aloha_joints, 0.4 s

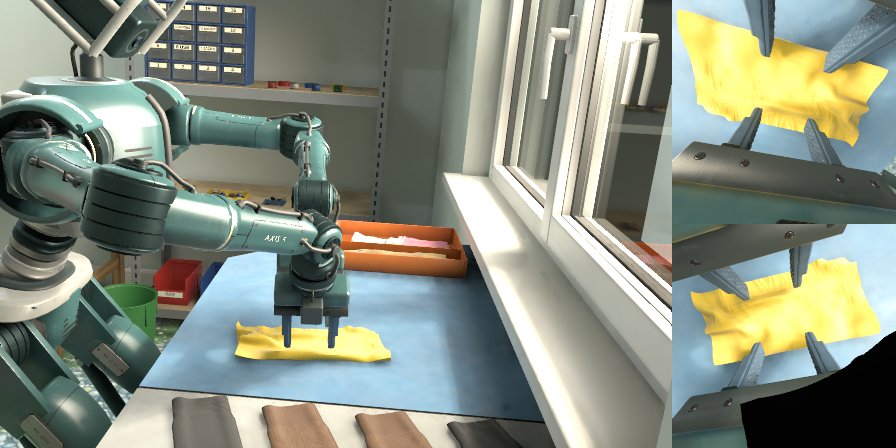R joints 94 50 -110 107 103 -57 -47, 432 -152 776, -3 36 -93, 99 12 2, 58. L joints 88 5 -100 88 89 -75 0, 420 -69 773, 1 -8 -100, -99 -13 0, 60. Torso joints 272. Base. Camera 511 -1102 1242, -5 96 -28, 100 7 6
[1.545, 0.092, -1.751, 1.532, 1.549, -1.306, 0.000, 0.54, 1.643, 0.879, -1.913, 1.865, 1.801, -1.002, -0.821, 0.53, 0.272, 0.000, 0.000, 0.000]

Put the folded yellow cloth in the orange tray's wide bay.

[1.527, 0.092, -1.761, 1.526, 1.533, -1.293, -0.003, 0.54, 1.622, 0.867, -1.917, 1.855, 1.785, -0.985, -0.820, 0.53, 0.272, 0.000, 0.000, 0.000]
